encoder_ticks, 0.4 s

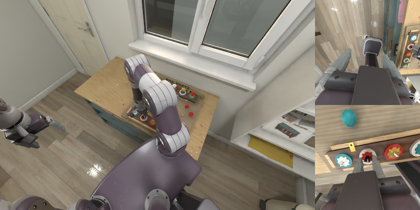R joints 11 38 39 98 -3 5 63, 374 -253 79, 0 0 -100, -95 -31 0, 29. L joints -2 13 1 109 0 56 2, 415 177 395, 0 0 -100, 0 -100 0, 94. Torso joints 798. Base. Head -43 57. Camera -6 -48 880, 40 -37 -84, -68 -73 0
2178,2476,2493,3163,2019,2105,2768,29,2027,2197,2064,3292,2048,2687,2069,94,798,0,0,2048,1562,2700

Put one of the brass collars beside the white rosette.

2329,2470,2447,3143,2040,2179,2596,29,2027,2198,2064,3292,2048,2687,2069,94,798,0,0,2048,1563,2700
